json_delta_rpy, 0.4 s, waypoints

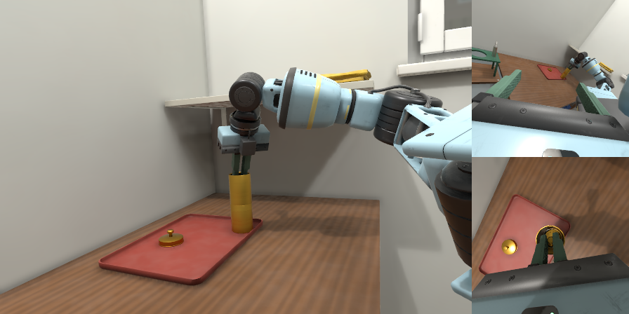R 196 -781 147, 2 -43 -90, -100 -3 -1, 11. L 362 -28 290, 19 -98 -7, -93 -20 30, 110. Base. Camera 389 -50 270, -25 -96 -11, -97 25 -6

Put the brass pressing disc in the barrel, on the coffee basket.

{"right": {"position": {"x": 0.2, "y": 0.0, "z": -0.2}, "rotation": {"roll": 0.0, "pitch": 0.1, "yaw": -0.1}, "grip": 0.24}, "left": {"position": {"x": 0.1, "y": -0.1, "z": 0.0}}}
